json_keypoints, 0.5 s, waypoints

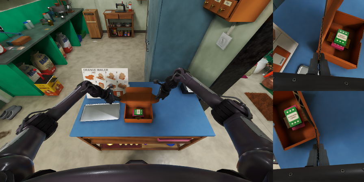R 603 -164 982, 10 29 -95, 94 -34 0, 2. L 603 140 960, 21 -63 -75, -95 -32 0, 3. Base. Head 0 50. Camera 137 0 1628, 64 0 -77, 0 -100 0
{"right": {"points": [590.2, -198.6, 1095.8, 592.1, -159.8, 981.7, 613.1, -167.3, 981.7]}, "left": {"points": [577.8, 215.9, 1049.3, 592.6, 136.5, 959.9, 614.2, 143.7, 959.9]}, "base": [0.0, 0.0, 0.000], "head": [-0.002, 0.872]}

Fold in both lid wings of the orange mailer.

{"right": {"points": [562.1, -182.5, 1095.8, 578.8, -146.8, 981.8, 596.6, -162.4, 982.0]}, "left": {"points": [530.7, 190.6, 1048.4, 574.2, 122.2, 959.2, 592.3, 137.4, 959.5]}, "base": [0.0, -0.1, 0.000]}
